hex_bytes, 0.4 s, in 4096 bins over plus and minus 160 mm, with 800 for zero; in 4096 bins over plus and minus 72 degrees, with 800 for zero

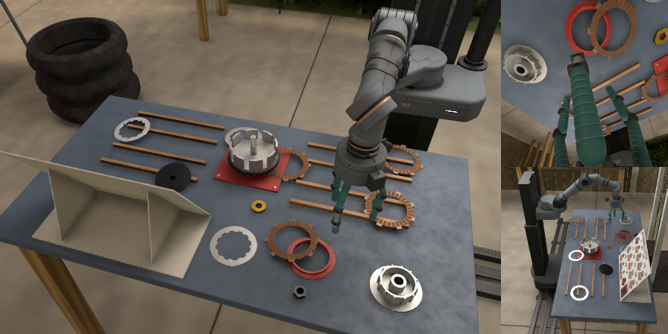R 211 790 635, -1 100 -4, -99 -1 13, 100. Base. Camera 893, -1 70 71, 100 2 0

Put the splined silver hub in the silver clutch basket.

B274C38F48017EC829380800800800
